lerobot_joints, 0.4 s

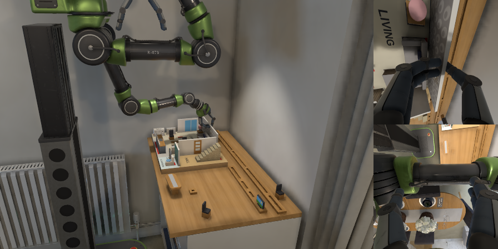R joints 5 80 131 3 109 -3, 243 -239 1591, 0 0 -100, 100 0 0, 126, tips 0 -75 146, 12 74 147, -12 74 147. L joints 11 11 84 15 -39 162, 665 310 971, 31 0 -95, 95 0 31, 2, tips 0 20 146, 12 2 135, -12 2 136. Torso joints 786. Base. Camera 168 -1235 1636, 21 90 -37, 97 -22 1
{"right_j1.pos": 4.6, "right_j2.pos": 80.4, "right_j3.pos": 131.1, "right_j4.pos": 3.1, "right_j5.pos": 108.6, "right_j6.pos": -2.5, "right_grip.pos": 100, "right_thumb_x.pos": 0.0, "right_thumb_y.pos": -74.8, "right_thumb_z.pos": 145.6, "right_index_x.pos": 11.5, "right_index_y.pos": 73.6, "right_index_z.pos": 146.7, "right_middle_x.pos": -11.5, "right_middle_y.pos": 73.6, "right_middle_z.pos": 146.7, "left_j1.pos": 11.3, "left_j2.pos": 11.1, "left_j3.pos": 84.5, "left_j4.pos": 15.1, "left_j5.pos": -38.7, "left_j6.pos": 162.1, "left_grip.pos": 1, "left_thumb_x.pos": 0.0, "left_thumb_y.pos": 20.5, "left_thumb_z.pos": 146.4, "left_index_x.pos": 11.5, "left_index_y.pos": 1.7, "left_index_z.pos": 135.4, "left_middle_x.pos": -11.5, "left_middle_y.pos": 1.6, "left_middle_z.pos": 135.8, "t1.pos": 786.5, "forward.pos": 0.0, "left.pos": 0.0, "turn_left.pos": 0.0}

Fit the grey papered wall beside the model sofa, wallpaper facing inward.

{"right_j1.pos": 4.5, "right_j2.pos": 80.4, "right_j3.pos": 131.1, "right_j4.pos": 3.1, "right_j5.pos": 108.6, "right_j6.pos": -2.5, "right_grip.pos": 100, "right_thumb_x.pos": 0.0, "right_thumb_y.pos": -74.8, "right_thumb_z.pos": 145.6, "right_index_x.pos": 11.5, "right_index_y.pos": 73.6, "right_index_z.pos": 146.8, "right_middle_x.pos": -11.5, "right_middle_y.pos": 73.6, "right_middle_z.pos": 146.8, "left_j1.pos": 11.3, "left_j2.pos": 11.2, "left_j3.pos": 82.5, "left_j4.pos": 15.8, "left_j5.pos": -36.9, "left_j6.pos": 161.3, "left_grip.pos": 0, "left_thumb_x.pos": 0.0, "left_thumb_y.pos": 16.5, "left_thumb_z.pos": 144.4, "left_index_x.pos": 11.5, "left_index_y.pos": 7.7, "left_index_z.pos": 131.7, "left_middle_x.pos": -11.5, "left_middle_y.pos": 7.7, "left_middle_z.pos": 132.8, "t1.pos": 786.5, "forward.pos": 0.0, "left.pos": 0.2, "turn_left.pos": 0.0}
